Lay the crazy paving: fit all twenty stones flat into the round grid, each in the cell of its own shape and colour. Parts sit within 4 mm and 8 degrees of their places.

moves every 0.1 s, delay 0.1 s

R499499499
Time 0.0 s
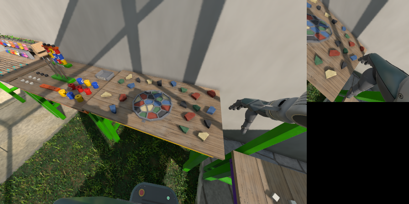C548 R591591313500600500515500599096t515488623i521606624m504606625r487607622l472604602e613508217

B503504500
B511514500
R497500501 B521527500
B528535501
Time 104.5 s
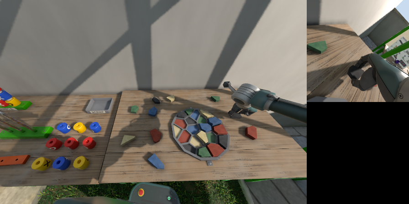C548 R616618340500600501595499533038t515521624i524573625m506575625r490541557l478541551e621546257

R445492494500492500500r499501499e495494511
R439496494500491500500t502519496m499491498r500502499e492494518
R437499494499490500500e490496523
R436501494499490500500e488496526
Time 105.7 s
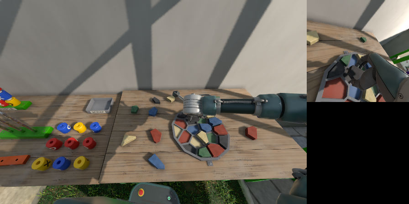C548 R557622334500600501579499561039t516521624i524573625m506575626r490543556l478541551e606544284

hold
hold
hold
R498503499t500517496m500492497
R498507499499501499500
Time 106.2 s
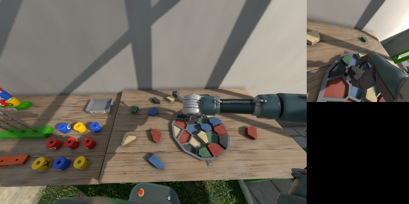C548 R556622334500600501579500561039t516521624i524573626m506576625r490543556l478541551e605544284

R498510500
R499510500500501500500t501518496i499491498m500490498
R499510499t502520495i499490498m500489497
R499509499t501516497i499492499m500492498
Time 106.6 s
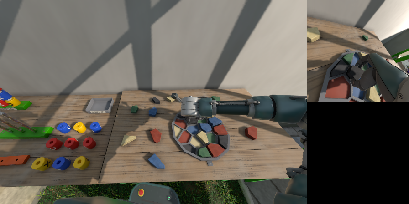C548 R556627334500600500580500560038t515521624i524573625m506576625r490543556l478541551e605547285

R498506500t500505499i500498499m500497499
R499504500t500501500i500499500m500499500
Rt500501500i500499500
R499500499t500503500i499499500m500499500r500497510l501498509
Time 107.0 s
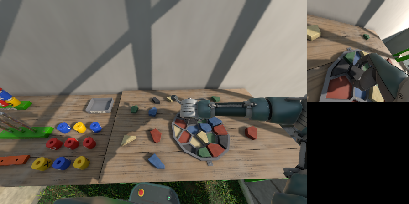C548 R556629334500600500580500560041t515519625i524574626m507576625r490543556l478541551e604548286

Rt501509498i499497499m500497499r500497509l501498508
Rt501514498i499495499m500495499r500499504l500499503
Rt501516497i499493499m499493498r500500497l500500498
Rt501518496i499491499m499491498r500500497
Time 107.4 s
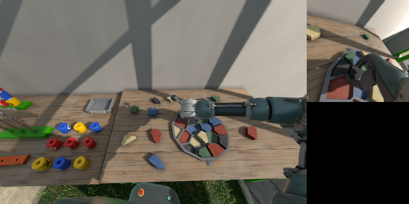C548 R556629334500600500580500560039t515521624i524574625m507576625r490541562l478539557e604548286

R499500499t501516496r500500497l501501498
Rt501515497i500492499m500492498r500500497l501501498
Rt501513498i500494499m500493499l501501498
Rt501512498m500494499r500501497l500500498
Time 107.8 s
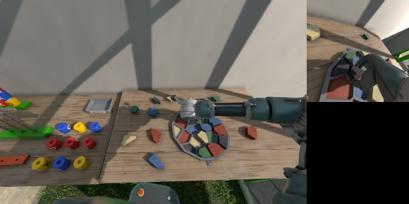C548 R556629334500600500580500560039t515521624i524573626m506576625r490540559l479540554e604548286

Rt501511498i499495499m500495499l500500498
Rt500509498i499496499m500496499
Rt500505499i500498499m500498499
Rt500501500i501500500m500499500r500499501l500500501
R499498499t500499500i500501500m500501500
R499494499t500499500i500502500m500502500
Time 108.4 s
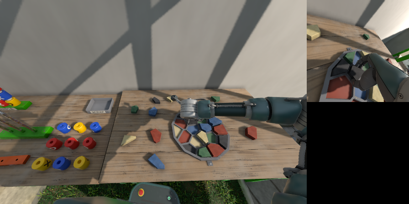C548 R556629334500600500580500560041t515520624i524574625m506577625r490541557l478540553e604548286

R499489499t500498500i500502500m500502500
R498483500t500498500i500503500m500503500e500489498
R494481503t500496500i500504500r500500502l500500502
R488483509i500503500m499500500r500500504l501498503
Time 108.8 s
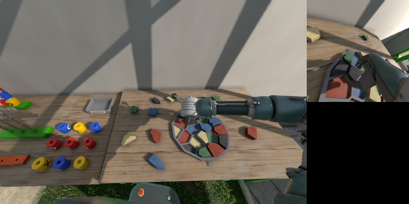C548 R556624334500600500580500560046t515517625i524577625m506580625r490540558l478540553e604544285

R478488518500499499500t501500500i500499500m500497500r500499504l501498503
R466494528t500501500r500500502l501499503
R457498534500498500500r500500502e460500533
R453499538t500501500m500499500r500500502l500500502
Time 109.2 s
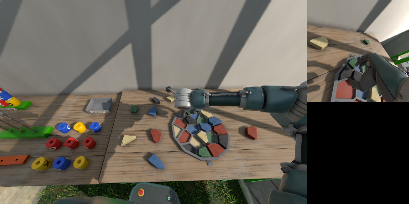C548 R545620343501600500579500561046t515516624i524577625m506577625r491540562l479538557e592543296

R452499540501498500500
R451500540r500500502l500500501
R451500540501498500500l500501501e448507524
R452501539e447508520
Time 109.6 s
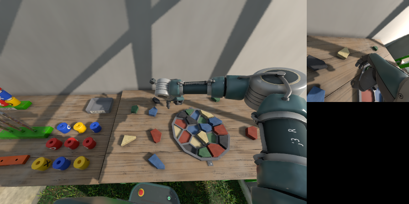C548 R525620360501600500578500563045t515517624i524577625m506577625r491540565l479538559e572546307

R456504536r499500501e448512516
R462510530501499500500e454516511
R473512522501498500500e465515507
R485511512e480512503
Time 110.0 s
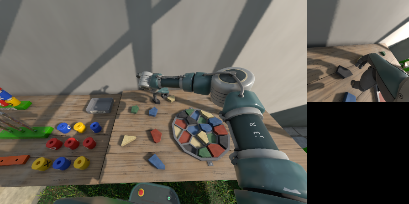C548 R508623374501600499577500564045t515517624i524577625m506577625r490540566l479539559e553551312

R494506505e491506501
R499503501
hold
hold
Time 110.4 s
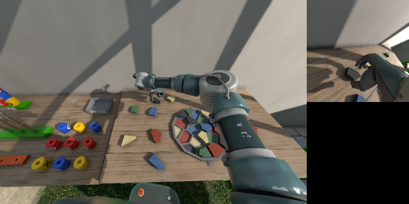C548 R506625376500600500576500565045t515517624i524577625m506577625r490540566l479539559e551553312

hold
R500504499
R500508499t500502500i500497500m500498500
R500510499t500506499m500497499
R500509500t500502500i500498500m500498500
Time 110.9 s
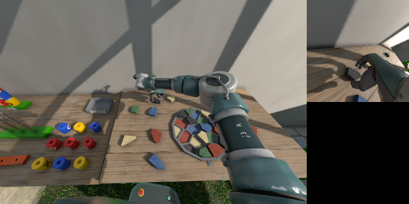C548 R506627376500600500576500565043t515518624i524575625m506576625r490540566l479539559e551555312

R500507499t500504500i499498500m500498500
R499505499t501511498i499494499m500494499r500501498l500500498
R499503499t500503500i500496500m500496500r500501500l501500500
R499502499t500498500i500496500m500496500r500500501l500500501
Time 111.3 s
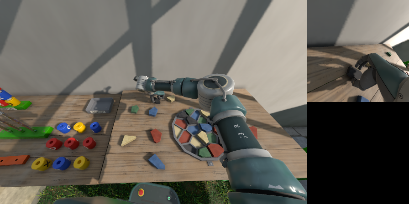C548 R506630377500600500576500565030t515526624i523571625m506571625r490540565l478539558e550556312

Ri500497501m500501501
Ri500496500
Rt500504500i500499500m500498500
Rt501517497i499494498m500491498r500501498l501500498
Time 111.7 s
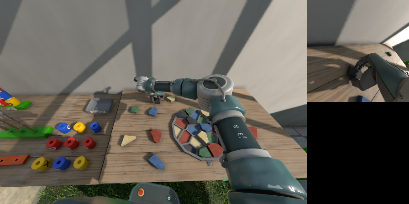C548 R506631376500600500576500565032t515522624i523567625m506571625r490540566l478539560e550556312

R500498499t502527492i499489496m499486495r500500497
R500495499t503529490i498486495m499486494l501500497
R500489499t503529490i498484495m499485494r500500497
R499483499r500500497l501500497
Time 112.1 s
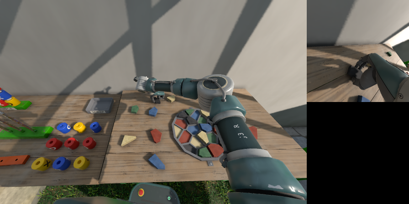C548 R506630376500600500576500565026t515526624i523567625m506568625r490540563l479539557e551555312

R500478498500498500500r500500497
R502476494500493500500r500500497l500500498e513482498
R506477488499486500500i499486496m500486495r500501497l500500498
R510484479499476500500
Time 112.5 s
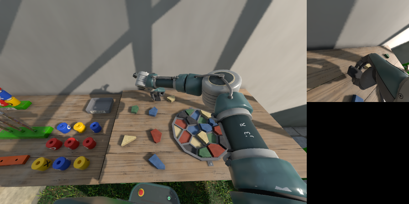C548 R507621375501600500572499570026t515526624i523566625m506568625r490540560l479540554e557549311

R514490472500468500500t502528490m500487495r500501498l500501498
R517495466500462501500e559487479
R517498464499458501500t502526491i499487496m499487495r500501498e558487474
R517500463499457500500t502525491l500501499
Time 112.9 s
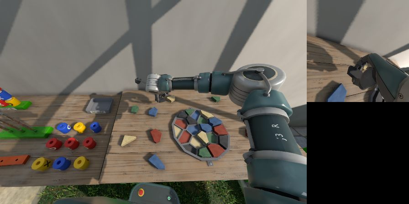C548 R513617363500600500531500595026t515526624i524566625m506568625r490541557l478540552e580542303

R517500463499457500500t502525492m499488496r500501499
R517500464499458500500t502524492i498488497m500488496r499502499l500501499e550495463
R517500464500458501500e543493462
R515500465499459501500
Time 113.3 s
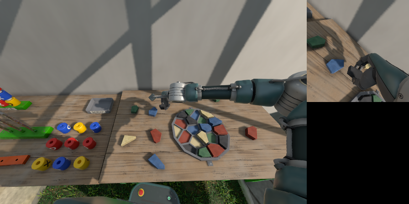C548 R520617349501600500470500595026t515526624i524566625m506568625r490543556l478542551e600540289

R515500466499460500500t502523493m499488496e524485470
R514499471499464500500t502522493i499489496m499489496e516483476
R512499475500469501500t502521493e517497478
R511499477500472501500t502521494i499490497e521520478
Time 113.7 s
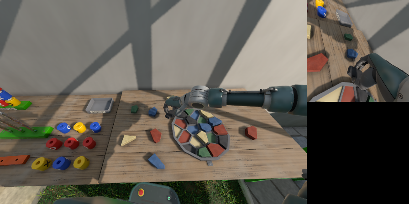C548 R527617336501600500425500566026t515526624i524566625m506568625r489543556l478542551e609536278

R512500474499469500500t502523493i498489497m500488496e523537477
R514500471499465500500t502526491i498487496m500487495e518534479
R515500468499461500500
R516499466500459500500
